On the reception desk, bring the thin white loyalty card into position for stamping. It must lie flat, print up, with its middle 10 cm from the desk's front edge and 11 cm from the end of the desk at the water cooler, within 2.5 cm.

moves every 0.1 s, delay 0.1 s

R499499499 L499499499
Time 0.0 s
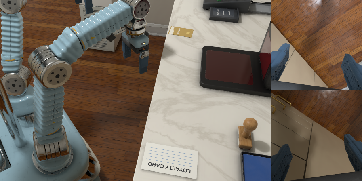C543 R503665460500600500445500584094e441631415 L447655545500600500445500584094e381635523

R499495495501502498500
R498488488502505496494
R496480478504509493500
R495475470505512492500e520509436
R496474465505514490487e544522425
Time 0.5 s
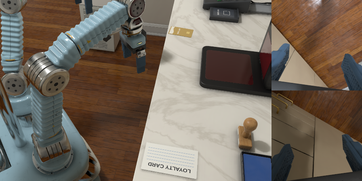C543 R502659454507600503453501588088e441631407 L447655545500600500445500584094e381635523

R498474463505515489500e549529437
R499473460505516489487e530524456 L500498500
R498472457504517489500e507514469
R497473455502517489486e488505477
R497475455501517489500e476499481
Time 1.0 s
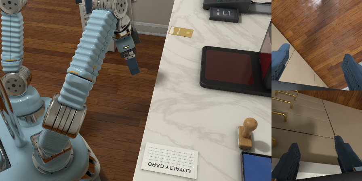C543 R501646434528596507478499598055e457642378 L447655544500600500445500584094e381635523

R498476454500517489485e469497485 L499499500
R498476453499517490500e467496488
R499477451499517490485e468497490
R500478449498517490500e470498490
R500480447498518491487e474500492
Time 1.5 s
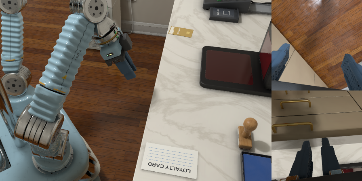C543 R501635410546589498508499600020e442641369 L447655544500600500445500584094e381635523

R500481445498518491500e477501493
R501483443497519492495e476500496
R501485442496519493500e474497501
R501487444497518494500e474495506
R501489450497516496500e479495509
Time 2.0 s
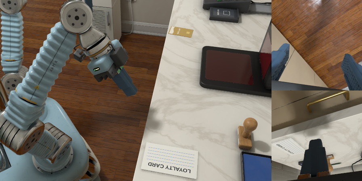C543 R501627382553582478539499592000e430641367 L447655544500600500445500584094e381635523

R501491459498513497500e485494511
R501494470498510498500e489495511
R500496479499507499500e493496508
Re497497505
hold
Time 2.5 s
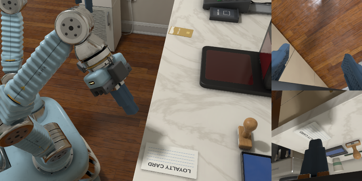C543 R502624365551579467555499584000e422639371 L447655544500600500445500584094e381635523

hold
R499498500
R500499499
R509504492
R519511484
R527518478499500500500
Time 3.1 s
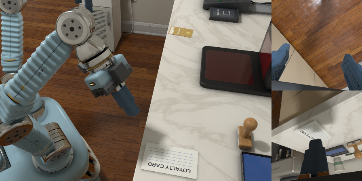C543 R503625364551579467555500583000e422639371 L447655545500600500445500584094e381635523

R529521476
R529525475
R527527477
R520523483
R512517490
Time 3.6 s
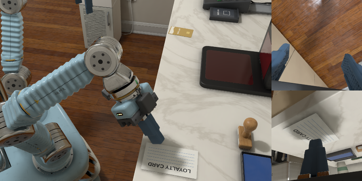C543 R518637352551579466555501583000e425640370 L447655544500600500445500584094e381635523

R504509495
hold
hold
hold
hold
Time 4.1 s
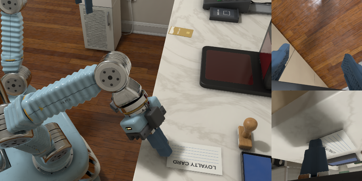C543 R521642349551579466555500583000e425640369 L447655544500600500445500584094e381635523

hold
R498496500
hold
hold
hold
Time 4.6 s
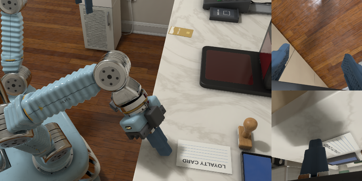C543 R521642349551579466555500583000e425640369 L447655544500600500445500584094e381635523

R512497502
R527495504
R540497506
R542499506
R536501505
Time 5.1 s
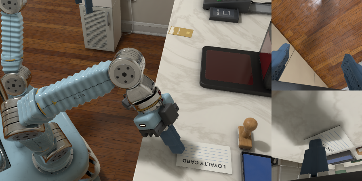C543 R531641351551579466555500584000e434638374 L447655544500600500445500584094e381635523

R527502504
R514501501500500498500
hold
R499498500
hold
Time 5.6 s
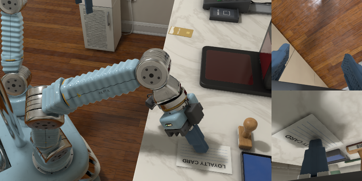C543 R543643352552579466555500583000e444637380 L447655544500600500445500584094e381635523

hold
R499503501
R498507501500500501500
R496506498
R491504495
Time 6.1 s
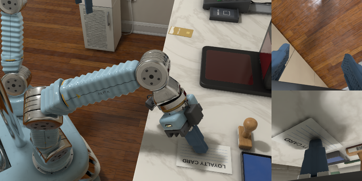C543 R543644353552578466555500584000e443637380 L447655544500600500445500584094e381635523

R484504489
R477504484
R472504479e478506481
R470504477
R472504478
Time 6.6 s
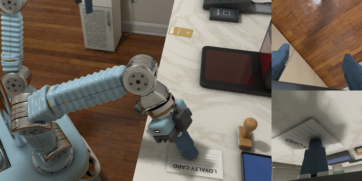C543 R535644348553578466555499584000e435638374 L447655545500600500445500584094e381635523

R474504480
R480504484
R485504488
hold
R496504495
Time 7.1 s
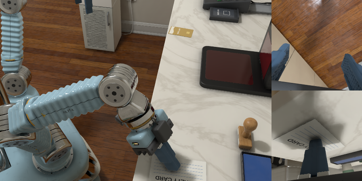C543 R525644341553578466555499584000e427640368 L447655545500600500445500584094e381635523

hold
hold
hold
R497494499
R495484503499501501540
R487473511499500500540
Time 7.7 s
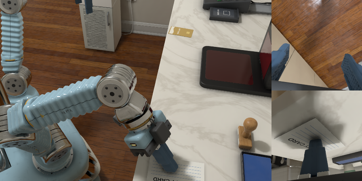C543 R524643340552579466555500584000e427640368 L447655544500600500445500584094e381635523

R476468517500500501540
R465471522500500500540
R460478526500500500540
R461485524500501500540e480503495
R469491519500501501529
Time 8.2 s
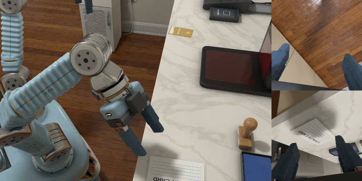C543 R509630350552578466555500584073e423639370 L447655544500600500445500584094e381635523

R481495511
hold
R498499501
hold
hold
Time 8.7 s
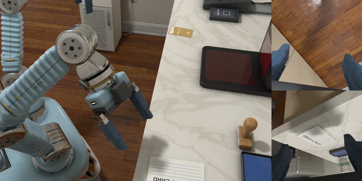C543 R503629355551579465556501583094e419640369 L447655544500600500445500584094e381635523

hold
hold
hold
hold
hold
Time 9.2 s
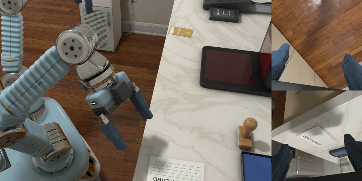C543 R503629355551579465556501583094e419640369 L447655544500600500445500584094e381635523

hold
hold
hold
hold
hold
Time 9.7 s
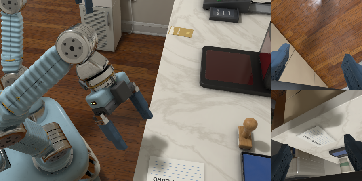C543 R503629355551579465556501583094e419640369 L447655544500600500445500584094e381635523

done
